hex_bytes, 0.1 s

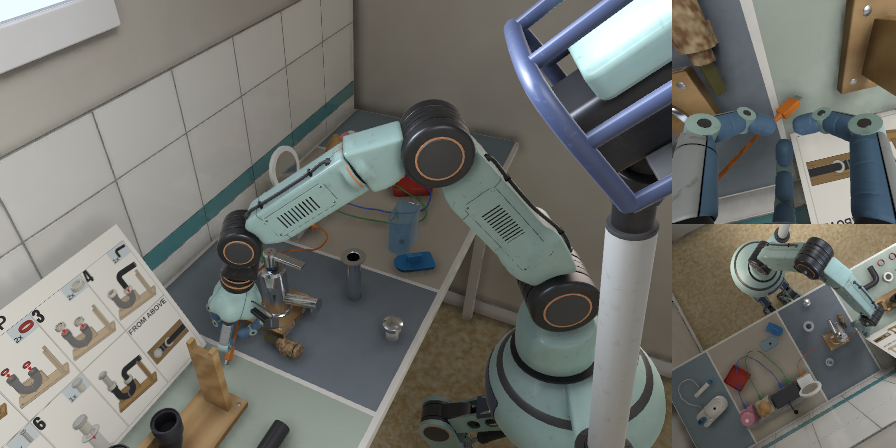R -228 801 666, -21 98 -2, -91 -21 -37, 20, tips 0 -18 132, 16 9 133, -16 9 133. Base. Camera 855, -2 62 78, 100 3 0

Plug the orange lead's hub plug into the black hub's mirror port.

80880681C80584F82DDAF8007F47FF80C806801800800800800800800
